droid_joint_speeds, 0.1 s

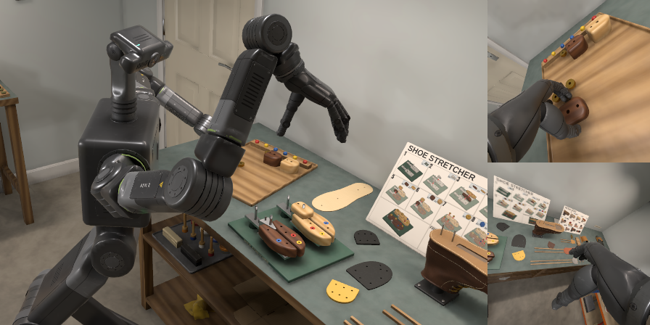R joints 128 48 -64 82 -94 115 -147, 421 -305 579, 0 0 -100, 100 0 0, 96, tips 15 -12 123, 21 106 124, 4 106 125, -13 107 122, -28 104 102. L joints 85 103 -117 118 31 -53 92, 289 553 27, -1 -1 -100, -65 -76 1, 61, tips 15 -9 124, 24 -85 125, 6 -85 125, -10 -40 66, -21 -39 60. Torso joints 303. Base. Camera 212 -1266 1022, 7 88 -47, 100 -5 6

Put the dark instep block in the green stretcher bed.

[0.00, 0.00, 0.00, 0.00, 0.00, 0.00, 0.00, 0.00, 0.000, 0.000, 0.000, 0.000, 0.000, 0.000, 0.000, 0.000, 0.000, 0.000, 0.000, 0.000, 0.000, 0.000, 0.000, 0.00, -0.02, -0.01, -0.02, -0.01, 0.01, 0.01, 0.37, 0.000, 0.000, 0.000, 0.000, 0.000, 0.000, 0.000, 0.000, 0.000, 0.000, 0.000, 0.000, 0.000, 0.000, 0.000, 0.000, 0.000, 0.000, 0.00]
